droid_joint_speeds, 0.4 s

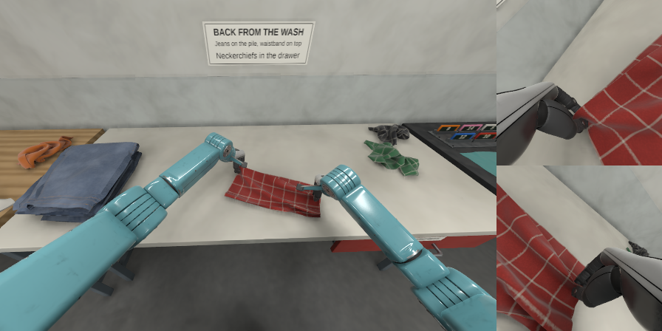R joints 36 29 -32 104 11 -89 52, 543 -244 849, -1 0 -100, 94 -34 -1, 0, tips 12 44 122, 17 55 125, 4 53 124. L joints 68 1 -50 46 33 -56 15, 678 41 855, 0 0 -100, -94 34 0, 0, tips 16 -47 122, 23 -53 126, 3 -45 123. Torso joints 297. Base. Head 0 42. Camera 156 0 1358, 74 0 -67, 0 -100 0

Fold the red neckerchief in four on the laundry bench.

[0.04, -0.03, 0.00, -0.17, 0.00, 0.12, -0.04, 1.00, 0.000, 0.000, 0.000, 0.000, 0.000, 0.000, 0.000, 0.000, 0.000, 0.22, -0.32, 0.06, -0.83, 0.13, 0.37, -0.31, 1.00, 0.000, 0.000, 0.000, 0.000, 0.000, 0.000, 0.000, 0.000, 0.000, 0.000, 0.000, 0.000, 0.000, 0.00, 0.00]
